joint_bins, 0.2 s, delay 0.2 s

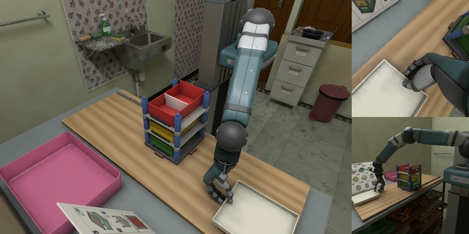R joints 71 70 58 53 109, 299 -616 886, 60 0 -80, -80 0 -60, 16, tips 15 31 124, 24 62 126, 6 62 125. Torso joints 739. Base. Camera 391 -991 1486, -48 62 -63, 78 62 2

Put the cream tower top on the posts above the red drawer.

128 128 128 128 128 16 128 132 128 128 123 128 128 125 128 128 128 128 128
